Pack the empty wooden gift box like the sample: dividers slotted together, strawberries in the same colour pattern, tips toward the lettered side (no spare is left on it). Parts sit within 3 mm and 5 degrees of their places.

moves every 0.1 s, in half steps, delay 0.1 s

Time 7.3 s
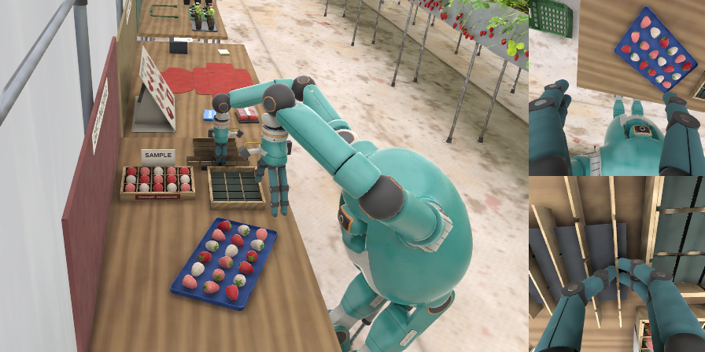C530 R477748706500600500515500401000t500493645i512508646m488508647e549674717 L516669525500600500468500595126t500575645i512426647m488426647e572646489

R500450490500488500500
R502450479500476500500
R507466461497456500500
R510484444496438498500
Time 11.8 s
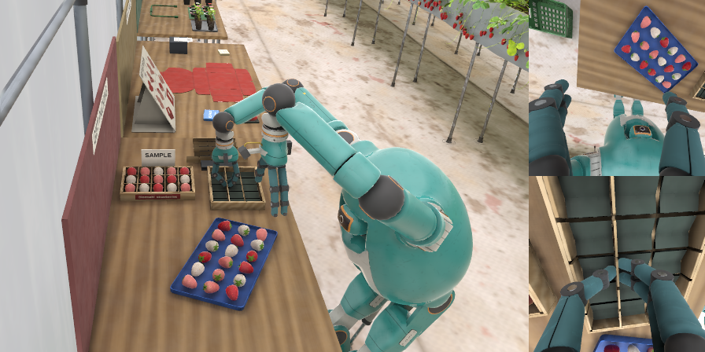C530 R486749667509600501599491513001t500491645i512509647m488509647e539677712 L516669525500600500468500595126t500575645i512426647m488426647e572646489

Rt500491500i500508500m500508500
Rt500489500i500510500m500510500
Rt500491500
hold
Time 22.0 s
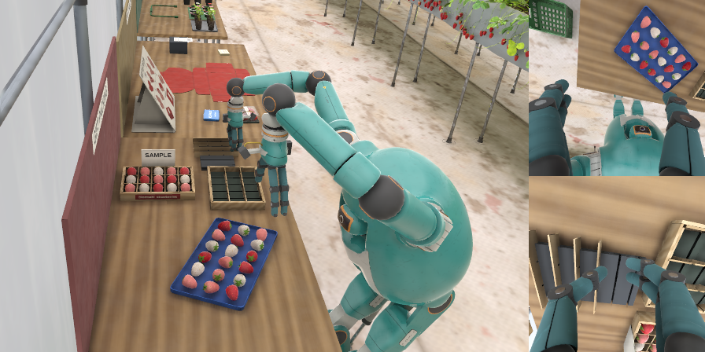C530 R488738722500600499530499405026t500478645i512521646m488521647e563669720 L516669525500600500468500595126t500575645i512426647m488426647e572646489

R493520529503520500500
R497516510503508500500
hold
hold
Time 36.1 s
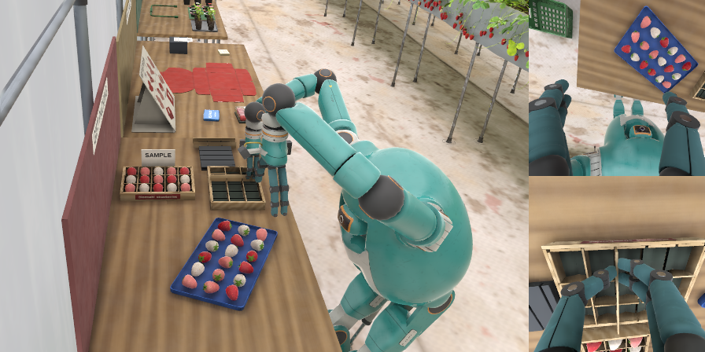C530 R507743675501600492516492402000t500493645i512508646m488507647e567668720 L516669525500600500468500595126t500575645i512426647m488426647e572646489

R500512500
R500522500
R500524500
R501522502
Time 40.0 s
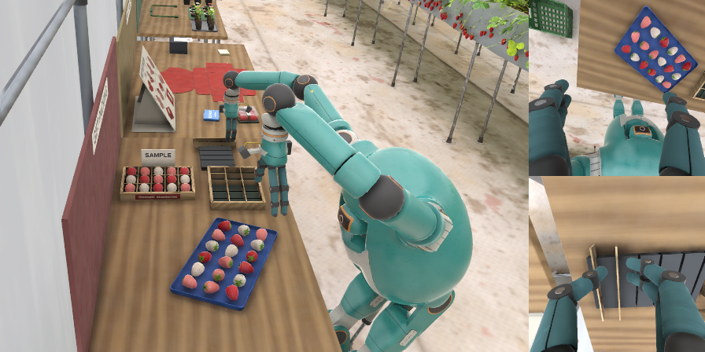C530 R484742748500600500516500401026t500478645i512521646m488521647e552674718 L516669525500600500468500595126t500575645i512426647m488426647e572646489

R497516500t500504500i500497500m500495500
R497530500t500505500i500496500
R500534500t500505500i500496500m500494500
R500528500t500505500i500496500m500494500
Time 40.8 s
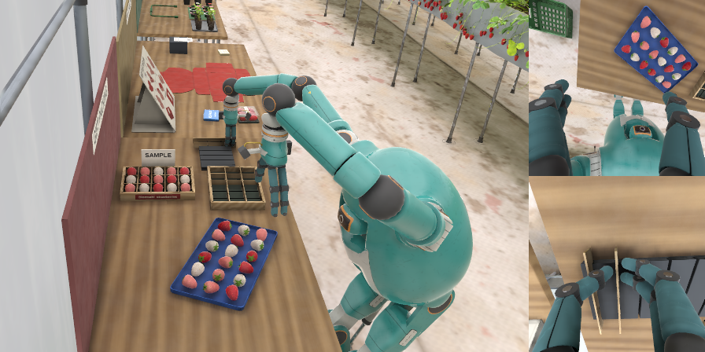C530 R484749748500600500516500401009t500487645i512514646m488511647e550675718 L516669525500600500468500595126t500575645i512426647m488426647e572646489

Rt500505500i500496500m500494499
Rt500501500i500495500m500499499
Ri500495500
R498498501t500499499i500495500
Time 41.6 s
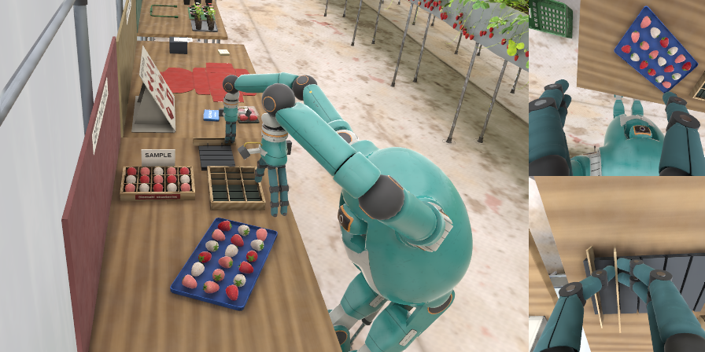C530 R484744748500600500516500401000t500491645i512508646m488507646e551674718 L515669525500600500468500595126t500575645i512426647m488426647e572646489

R517468434497502500500t500515493e546486510
R527484406496502501500e552488512
R532496389494502499500
R535500385494502499500
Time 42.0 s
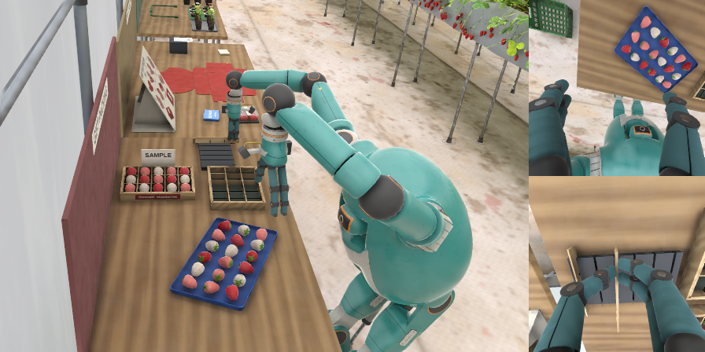C530 R488737734500600499515499401000t500492645i512508646m488507646e561671720 L516670525500600500468500595126t500575645i512426647m488426647e572646489

R533502384494500499500
R535502383494500499500
R535502383493502500500
R535502383493502500500e511500502
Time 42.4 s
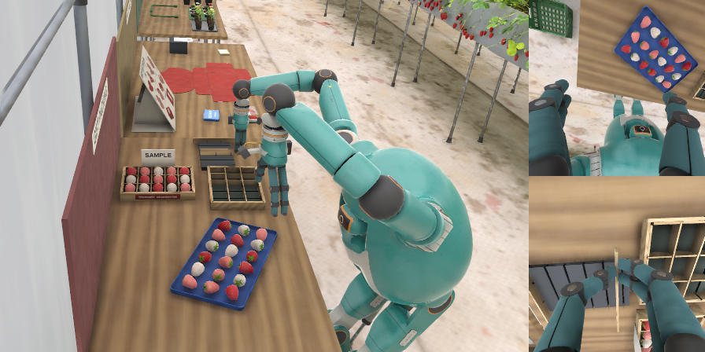C530 R495737709500600496515496401000t500492645i512508646m488507646e569668720 L516669525500600500468500595126t500575645i512426647m488426647e572646489

R536502384493500497500e501504502
R533502384494500499500e490504500
R531504388494502499500
R531504398494502499500
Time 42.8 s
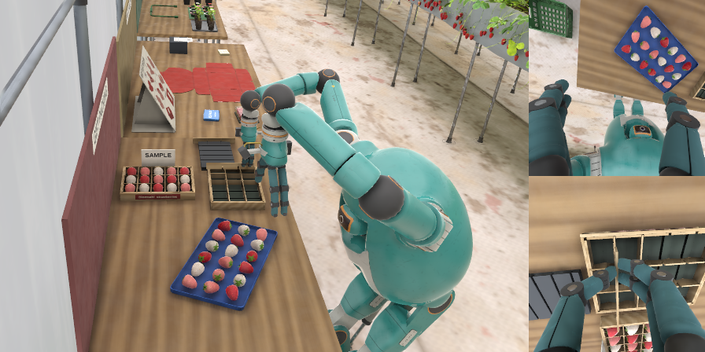C530 R503738683500600493514493401000t500492645i512508646m488507646e570668720 L516670525500600500468500595126t500575645i512426647m488426647e572646489

R523510428494500499500
R511514460
R505510482
hold
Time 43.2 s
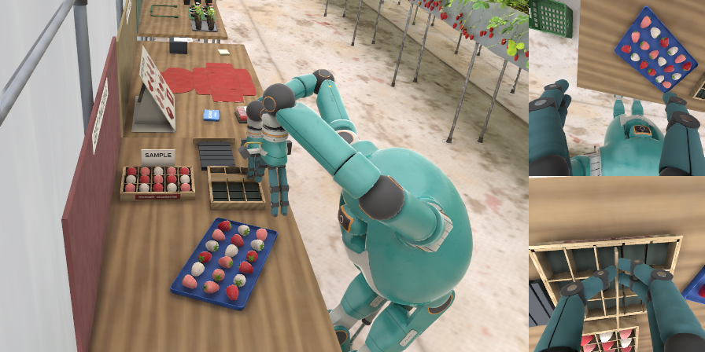C530 R508739667500600490513490401000t500492645i512508646m488507646e565668720 L516669525500600500468500595126t500575645i512426647m488426647e572646489

hold
hold
hold
R500504493501498502500
R502508486504494502500
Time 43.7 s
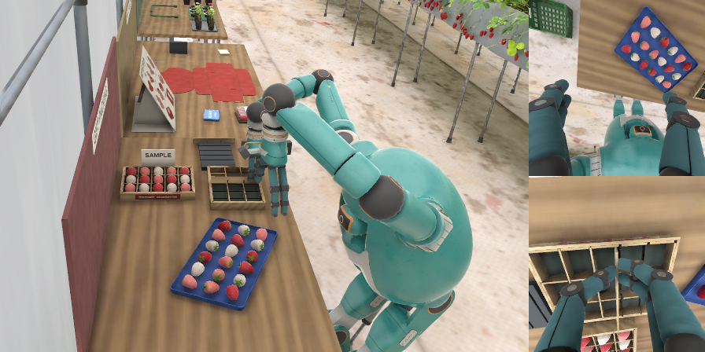C530 R509740666500599490513490401000t500492645i512508646m488507646e565668720 L516669525500600500468500595126t500575645i512426647m488426647e572646489

R504510488
R501510494501498502500
R500508497
R500508500
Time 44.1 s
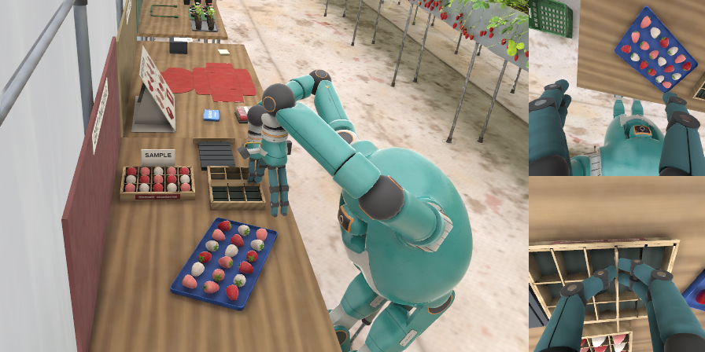C530 R509742664499600491516492402000t500492645i512508646m488507646e563669719 L516669525500600500468500595126t500575645i512426647m488426647e572646489

R500506500
hold
Rt500514494i500488495m500486494
hold
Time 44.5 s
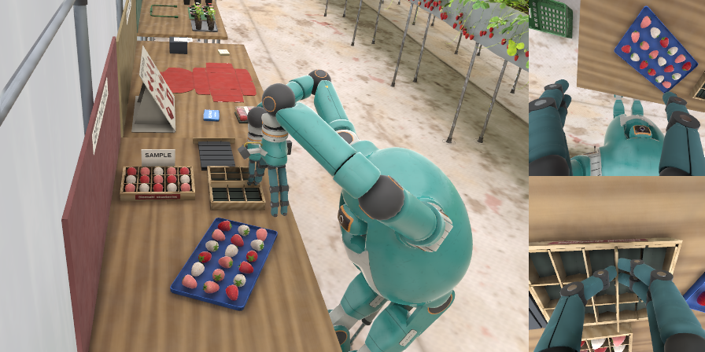C530 R509743664499600491516492402000t500492645i512508646m488507646e562669719 L516669525500600500468500595126t500575645i512426647m488426647e572646489

R500502500
R500510500
R500520500
R500524500
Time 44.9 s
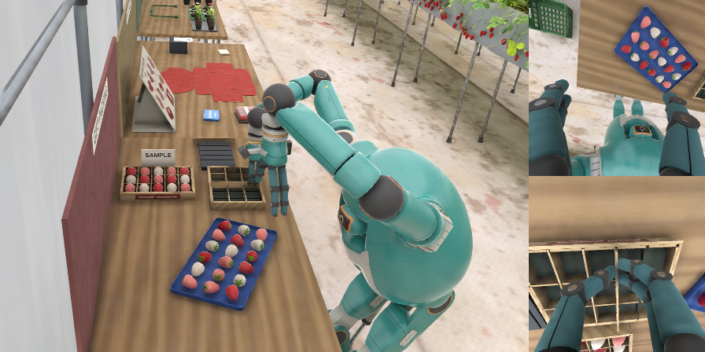C530 R509744664499600491516492402000t500492645i512507646m488506647e562669719 L516669525500600500468500595126t500575645i512426647m488426647e572646489

R500522500
R500514500
hold
hold
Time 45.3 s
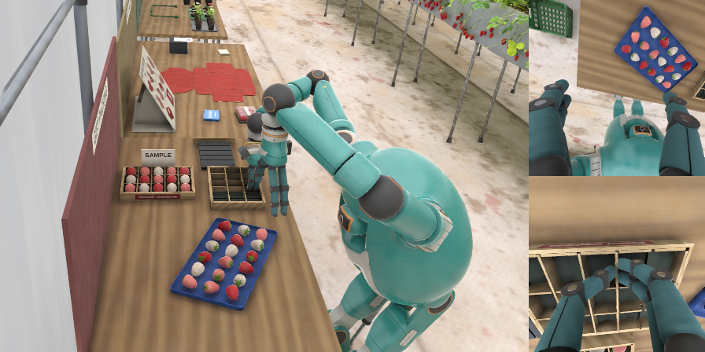C530 R509748664499600491516492402000t500492645i512507646m488507647e561669719 L516669525500600500468500595126t500575645i512426647m488426647e572646489

hold
Rt500507497i500494498m500493497
Rt500501500i500499500m500499500
Rt500499500i500501500m500501500
Rt500497500i500503500m500503500
Rt500496499i500504499m500504499
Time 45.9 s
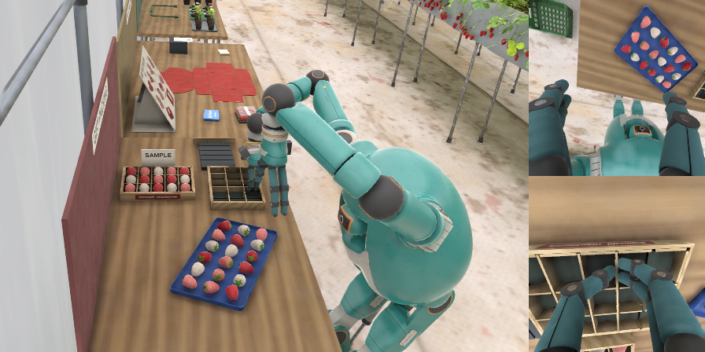C530 R509748664499600491516492402001t500490646i512509647m488508647e561669719 L516669525500600500468500595126t500575645i512426647m488426647e572646489

Rt500492499i500508499m500508499
Rt500489500i500510500m500511500
hold
hold
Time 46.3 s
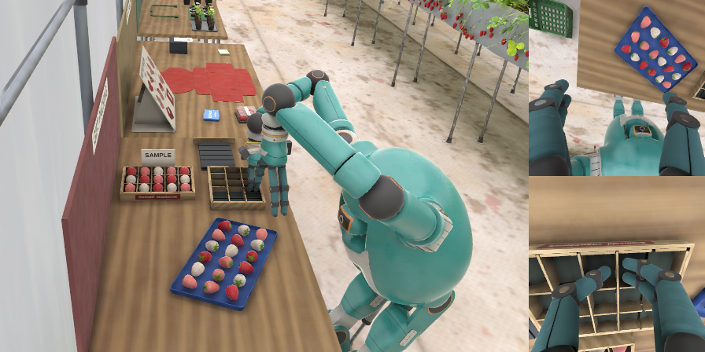C530 R509748664499600491516492402020t500481645i512518646m488517647e561669719 L516669525500600500468500595126t500575645i512426647m488426647e572646489

hold
R500488500i500501500
R500470500
R497458510
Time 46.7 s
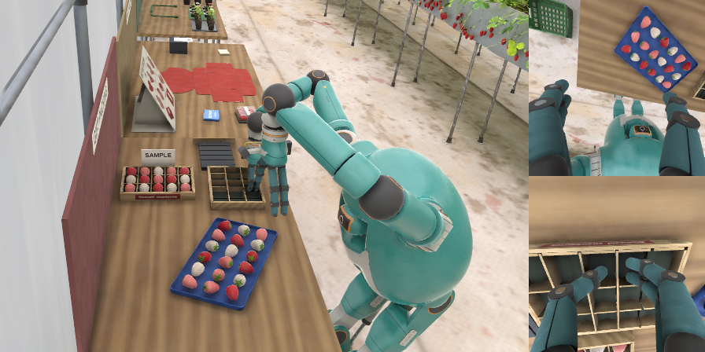C530 R509746664499600491516492402026t500478646i512520646m488520647e561669719 L516669525500600500468500595126t500575645i512426647m488426647e572646489

R492454527
R485462555502500499500e529500507
R476480585504500499500e532500507
R470494604e529498504
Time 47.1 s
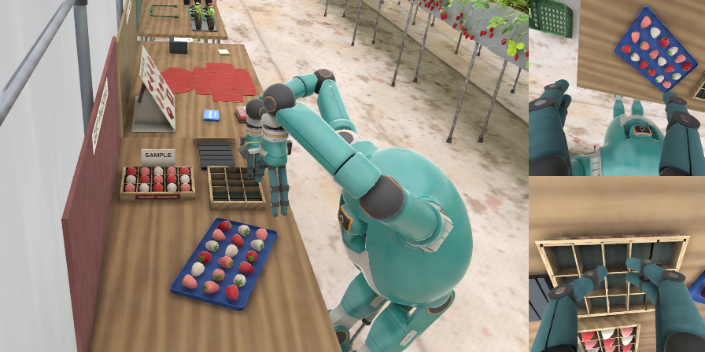C530 R506738672499600492516492402026t500478646i512521646m488521647e566668720 L516669525500600500468499595126t500575645i512426647m488426647e572646489

R470500614504500499500
R468502615
R468502615504500499500
R467502616
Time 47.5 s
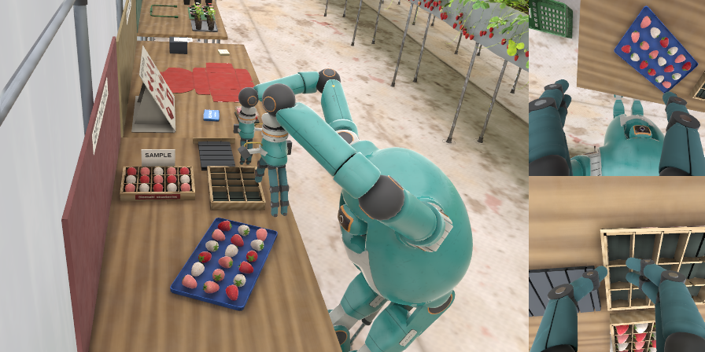C530 R499738697500600494516494401026t500478646i512521646m488521647e571667720 L516669525500600500468499595126t500575645i512426647m488426647e572646489

R468502615506500501500
R468502615
R468502615504500499500
R468502615504500499500
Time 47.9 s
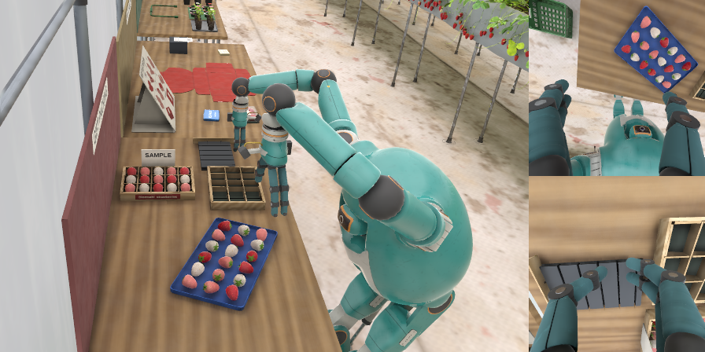C530 R492738723500600496516496401026t500478646i512521646m488521647e567668720 L516669525500600500468499595126t500575645i512426647m488426647e572646489

R465502615506500501500
R468502608
R473502594504500499500
R476504580
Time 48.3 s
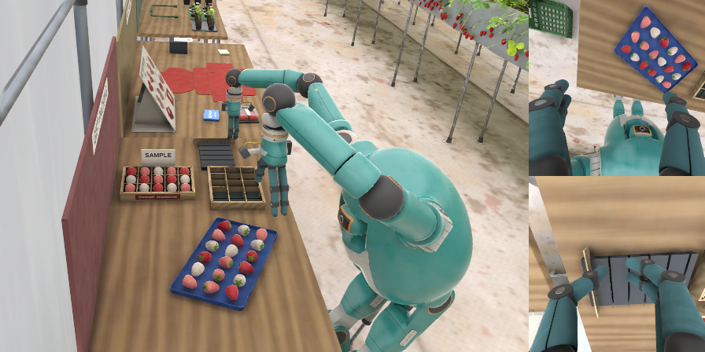C530 R485739747500600498516498401026t500478646i512521646m488521647e555672719 L516669525500600500468500595126t500575645i512426647m488426647e572646489

R483514556
R490520531503502500500
R496514512
hold
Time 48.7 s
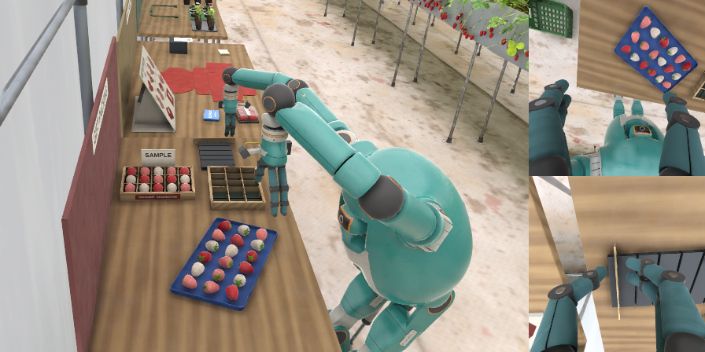C530 R482742758500600499515499401026t500478646i512521646m488521647e544678715 L515669525500600500468500595126t500575645i512426647m488426647e572646489

hold
R498500501
hold
hold
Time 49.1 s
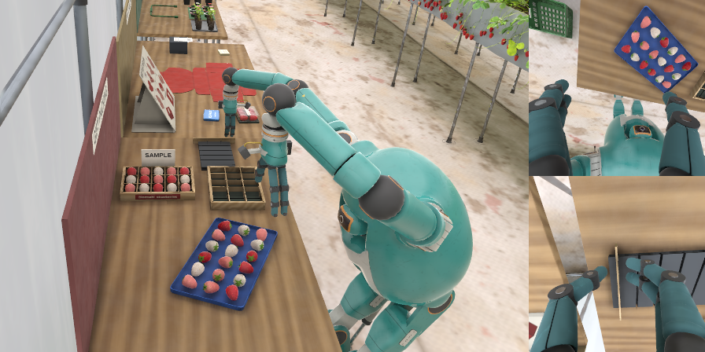C530 R482742758500600500515500401026t500478646i512521646m488521647e544678715 L516669525500600500468500595126t500575645i512426647m488426647e572646489

R500516500t500505500i500496500m500495500
R500532500i500495500m500494500
R500534500500498500500t500505500m500494500
R500528500t500505500i500495500m500494500
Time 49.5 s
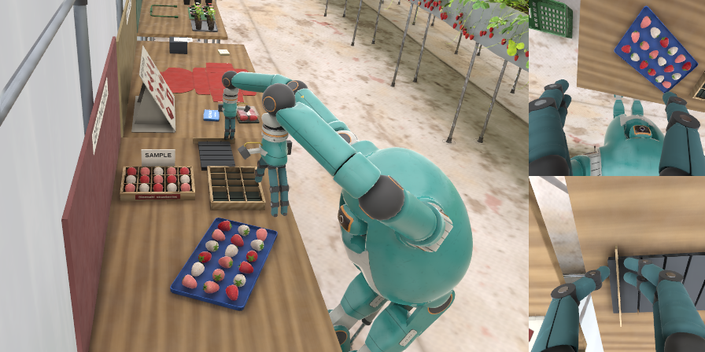C530 R482746758500600500515500401018t500482646i512517646m488516647e543679715 L516669525500600500468500595126t500575645i512426647m488426647e572646489

R500516500t500505500i500495500m500494500
Rt500505500i500495500m500494500
Rt500505500i500495500m500494500
Rt500505500i500495500m500494500
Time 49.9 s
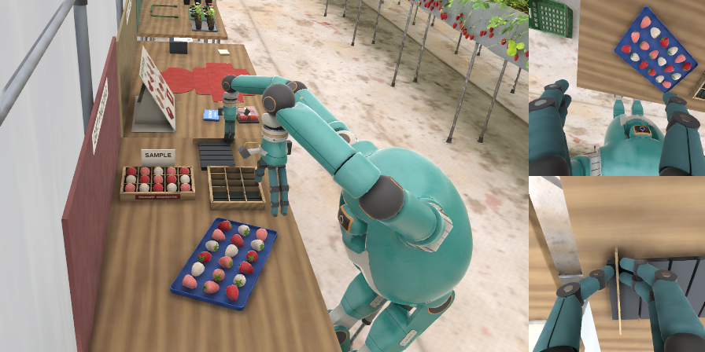C530 R482749758500600500516500401006t500488646i512512647m488510647e543680715 L516669525500600500468500595126t500575645i512426647m488426647e572646489

Rt500505500i500495500
Rt500501500i500495500m500499499
Rt500504498i500498499m500495498
R500498500t500510495i500494497m500490496
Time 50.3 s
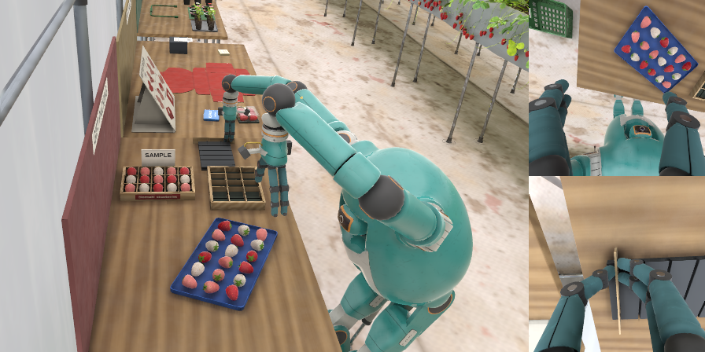C530 R482749758500600500516500401001t500490646i512508647m488508648e543680715 L516669525500600500468500595126t500575645i512426647m488426647e572646489

R500482500t500516492i500490495m500486494
R499462498t500517491i500489494m500485493
R501452487t500516492i500489495
R507452471
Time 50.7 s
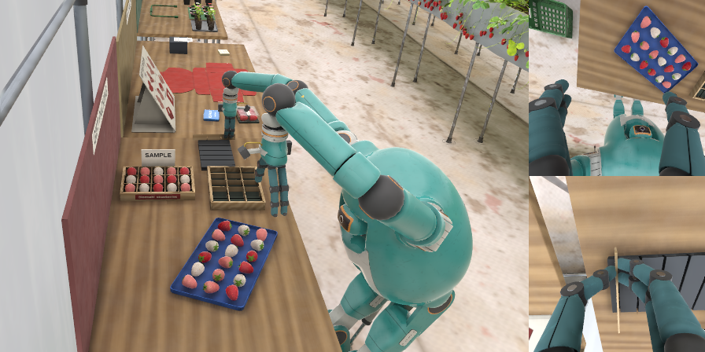C530 R482744757500600500516500401000t500492645i512507646m488506647e543679715 L516669525500600500468500595126t500575645i512426647m488426647e572646489

R516466442497502500500
R524484415e570474520
R527494398497500500500
R530500389496500501500
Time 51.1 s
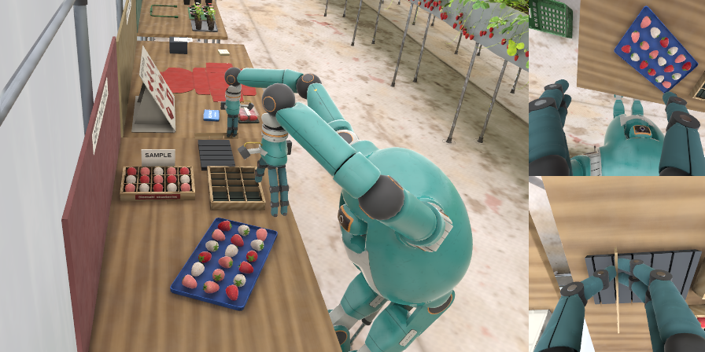C530 R486737743500600499515499401000t500492645i512507646m488506647e554673718 L516669525500600500468500595126t500575645i512426647m488426647e572646489

R530502386
R530502386494500499500
R530502386
R530502386494502499500e521498502
